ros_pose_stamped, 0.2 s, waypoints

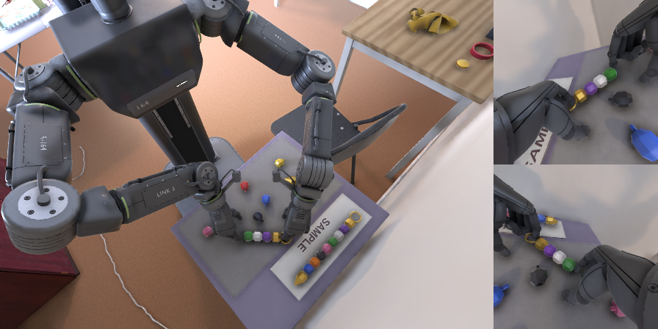R 485 -26 17, 15 29 -94, 88 -47 0, 25, tips 13 13 104, 12 66 105, 5 36 62, -9 34 56, -18 33 50. L 553 74 13, -19 -14 -97, -73 68 4, 26, tips 13 -12 105, 13 -66 105, 5 -37 62, -9 -34 55, -18 -33 50. Base. Camera 660 -50 711, -42 19 -89, 57 82 -9
right_pose: {position: {x: 0.4853, y: -0.0259, z: 0.0172}, orientation: {x: -0.844, y: -0.509, z: -0.143, w: 0.087}}
right_gripper: {position: 0.0255}
right_thumb: {thumb_x: 0.0129, thumb_y: 0.0128, thumb_z: 0.1045}
right_index: {index_x: 0.0121, index_y: 0.0656, index_z: 0.1055}
right_middle: {middle_x: 0.0054, middle_y: 0.0362, middle_z: 0.0625}
right_ring: {ring_x: -0.0085, ring_y: 0.0339, ring_z: 0.0556}
right_little: {little_x: -0.0181, little_y: 0.0330, little_z: 0.0496}
left_pose: {position: {x: 0.5531, y: 0.0739, z: 0.0131}, orientation: {x: 0.397, y: -0.910, z: 0.029, w: 0.116}}
left_gripper: {position: 0.0263}
left_thumb: {thumb_x: 0.0127, thumb_y: -0.0124, thumb_z: 0.1045}
left_index: {index_x: 0.0128, index_y: -0.0660, index_z: 0.1054}
left_middle: {middle_x: 0.0054, middle_y: -0.0365, middle_z: 0.0623}
left_ring: {ring_x: -0.0088, ring_y: -0.0341, ring_z: 0.0553}
left_little: {little_x: -0.0181, little_y: -0.0328, little_z: 0.0500}
base: {forward: 0.0000, left: 0.0000, turn_left: 0.000}

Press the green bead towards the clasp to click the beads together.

right_pose: {position: {x: 0.4811, y: -0.0371, z: 0.0296}, orientation: {x: -0.838, y: -0.518, z: -0.146, w: 0.092}}
right_gripper: {position: 0.0262}
right_thumb: {thumb_x: 0.0129, thumb_y: 0.0122, thumb_z: 0.1045}
right_index: {index_x: 0.0149, index_y: 0.0663, index_z: 0.1059}
right_middle: {middle_x: 0.0054, middle_y: 0.0362, middle_z: 0.0626}
right_ring: {ring_x: -0.0084, ring_y: 0.0339, ring_z: 0.0551}
right_little: {little_x: -0.0179, little_y: 0.0330, little_z: 0.0498}
left_pose: {position: {x: 0.5613, y: 0.0817, z: 0.0163}, orientation: {x: 0.385, y: -0.914, z: 0.023, w: 0.123}}
left_gripper: {position: 0.0268}
left_thumb: {thumb_x: 0.0128, thumb_y: -0.0124, thumb_z: 0.1045}
left_index: {index_x: 0.0145, index_y: -0.0671, index_z: 0.1058}
left_middle: {middle_x: 0.0054, middle_y: -0.0366, middle_z: 0.0615}
left_ring: {ring_x: -0.0089, ring_y: -0.0346, ring_z: 0.0552}
left_little: {little_x: -0.0177, little_y: -0.0328, little_z: 0.0496}
base: {forward: 0.0001, left: 0.0006, turn_left: 0.000}
